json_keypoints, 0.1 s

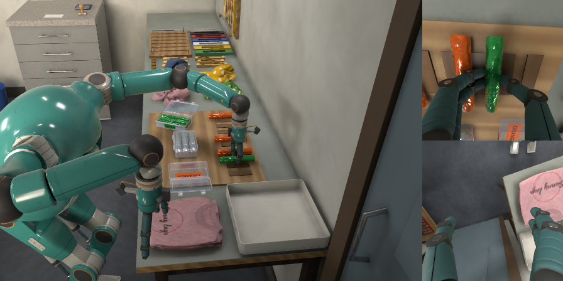R 475 -380 221, 0 0 -100, 0 100 0, 126, tips 0 -75 146, 12 74 147, -12 74 147. L 644 217 34, 1 -2 -100, 25 -97 2, 24, tips 0 21 146, 12 -20 146, -12 -19 147. Base. Camera 695 -1035 933, -10 83 -55, 99 14 2
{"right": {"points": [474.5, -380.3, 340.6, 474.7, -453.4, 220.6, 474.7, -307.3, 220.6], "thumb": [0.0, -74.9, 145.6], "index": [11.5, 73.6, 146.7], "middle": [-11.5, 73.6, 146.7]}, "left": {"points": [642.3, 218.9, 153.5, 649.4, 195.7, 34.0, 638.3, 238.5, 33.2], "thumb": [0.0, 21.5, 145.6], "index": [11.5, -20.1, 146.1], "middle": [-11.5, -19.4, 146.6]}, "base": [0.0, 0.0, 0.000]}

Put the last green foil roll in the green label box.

{"right": {"points": [475.0, -380.0, 340.7, 475.2, -453.1, 220.7, 475.1, -307.0, 220.6]}, "left": {"points": [641.9, 221.0, 150.1, 647.0, 205.2, 30.4, 640.0, 232.0, 29.8], "thumb": [0.0, 12.5, 142.6], "index": [11.5, -15.8, 145.2], "middle": [-11.5, -14.3, 144.6]}}
